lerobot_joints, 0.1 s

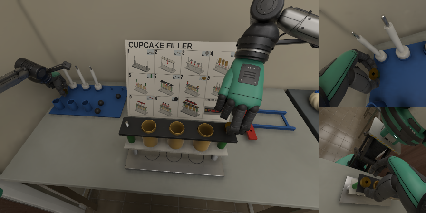R joints 93 39 -82 98 125 -108 -103, 372 -113 1024, 0 0 -100, -98 18 0, 39, tips 15 20 124, 24 74 126, 6 74 125, -10 41 66, -21 39 60. L joints 49 65 -50 67 51 -49 42, 565 568 836, 0 0 -100, -83 -55 0, 25, tips 15 -27 124, 24 -67 125, 6 -67 125, -10 -40 62, -21 -39 56. Torso joints 270. Base. Head 11 43. Camera 124 16 1322, 65 14 -75, 19 -98 -2
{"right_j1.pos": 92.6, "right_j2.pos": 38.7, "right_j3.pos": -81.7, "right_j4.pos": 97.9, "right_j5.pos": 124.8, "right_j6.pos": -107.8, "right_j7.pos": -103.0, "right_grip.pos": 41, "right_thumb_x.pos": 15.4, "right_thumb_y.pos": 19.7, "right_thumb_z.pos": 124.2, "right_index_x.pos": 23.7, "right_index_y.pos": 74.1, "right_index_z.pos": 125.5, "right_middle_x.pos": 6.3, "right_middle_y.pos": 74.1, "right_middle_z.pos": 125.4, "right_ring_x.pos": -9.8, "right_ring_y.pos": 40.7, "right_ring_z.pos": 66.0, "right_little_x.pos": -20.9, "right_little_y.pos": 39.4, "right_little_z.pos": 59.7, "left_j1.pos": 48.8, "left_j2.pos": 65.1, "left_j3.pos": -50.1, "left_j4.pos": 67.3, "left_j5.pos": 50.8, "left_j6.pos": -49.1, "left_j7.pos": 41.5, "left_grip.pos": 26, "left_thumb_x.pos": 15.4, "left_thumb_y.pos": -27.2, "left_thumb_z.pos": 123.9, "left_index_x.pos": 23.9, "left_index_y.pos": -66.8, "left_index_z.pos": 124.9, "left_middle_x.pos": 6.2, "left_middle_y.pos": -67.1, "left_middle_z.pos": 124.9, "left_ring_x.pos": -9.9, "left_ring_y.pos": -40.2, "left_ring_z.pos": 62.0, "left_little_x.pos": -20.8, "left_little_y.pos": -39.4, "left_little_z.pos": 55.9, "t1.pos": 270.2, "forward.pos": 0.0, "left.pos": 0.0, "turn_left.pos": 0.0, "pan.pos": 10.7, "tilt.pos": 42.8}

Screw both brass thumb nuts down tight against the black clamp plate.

{"right_j1.pos": 92.9, "right_j2.pos": 38.9, "right_j3.pos": -81.6, "right_j4.pos": 98.1, "right_j5.pos": 125.1, "right_j6.pos": -108.0, "right_j7.pos": -102.7, "right_grip.pos": 42, "right_thumb_x.pos": 15.5, "right_thumb_y.pos": 19.6, "right_thumb_z.pos": 124.2, "right_index_x.pos": 23.7, "right_index_y.pos": 73.3, "right_index_z.pos": 125.0, "right_middle_x.pos": 6.3, "right_middle_y.pos": 73.5, "right_middle_z.pos": 124.9, "right_ring_x.pos": -9.8, "right_ring_y.pos": 40.8, "right_ring_z.pos": 65.6, "right_little_x.pos": -20.6, "right_little_y.pos": 39.5, "right_little_z.pos": 59.3, "left_j1.pos": 52.3, "left_j2.pos": 69.7, "left_j3.pos": -51.4, "left_j4.pos": 74.2, "left_j5.pos": 52.9, "left_j6.pos": -54.0, "left_j7.pos": 43.2, "left_grip.pos": 10, "left_thumb_x.pos": 15.4, "left_thumb_y.pos": -39.2, "left_thumb_z.pos": 120.9, "left_index_x.pos": 22.6, "left_index_y.pos": -59.8, "left_index_z.pos": 123.5, "left_middle_x.pos": 6.1, "left_middle_y.pos": -60.2, "left_middle_z.pos": 123.0, "left_ring_x.pos": -9.9, "left_ring_y.pos": -40.2, "left_ring_z.pos": 59.0, "left_little_x.pos": -20.8, "left_little_y.pos": -39.4, "left_little_z.pos": 53.9, "t1.pos": 268.0, "forward.pos": 0.0, "left.pos": 0.1, "turn_left.pos": 0.0, "pan.pos": 10.8, "tilt.pos": 42.8}
